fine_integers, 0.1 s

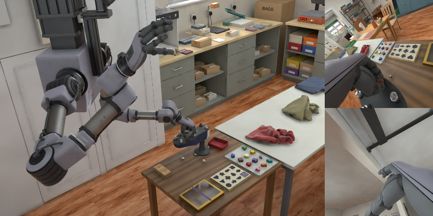R 451 -341 972, 96 26 11, 2 -45 90, 96, tips 15 -12 123, 26 105 124, 5 106 125, -16 106 122, -40 102 103. L 455 342 191, -1 -1 -100, -97 -25 1, 10, tips 14 -33 124, 21 -58 125, 5 -56 125, -12 -42 56, -28 -40 51. Base. Camera 556 -1279 1232, -13 88 -46, 99 11 -7
45127,-34100,97151,13549,11264,17911,9600,1501,-1206,12306,2592,10545,12443,500,10635,12531,-1610,10621,12173,-3973,10203,10318,45523,34196,19097,24715,-19238,9,951,1396,-3270,12388,2142,-5824,12540,500,-5619,12452,-1173,-4242,5583,-2767,-3981,5112,0,0,0

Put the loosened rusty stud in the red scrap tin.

45142,-34109,97163,13546,11270,17912,9600,1499,-1201,12307,2592,10539,12445,500,10631,12533,-1610,10615,12175,-3972,10200,10320,45684,34040,19106,28781,-12549,-38,0,1725,-4904,11817,2046,-4817,12197,500,-4985,12144,-1152,-4164,5639,-2725,-3905,5172,3,-9,-3
